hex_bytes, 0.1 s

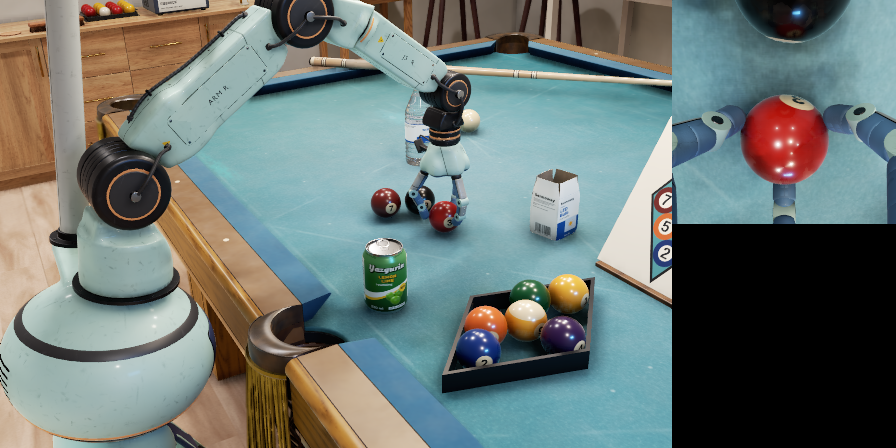R 183 620 1354, 1 100 1, 100 -1 -5, 61, tips 0 -39 146, 34 20 147, -32 19 147. Base. Camera 664, -2 42 91, 100 6 0

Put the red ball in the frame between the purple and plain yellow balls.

8017FC7FA800800800B1F80085F7E378D7BF7D28727BF7D4800800800
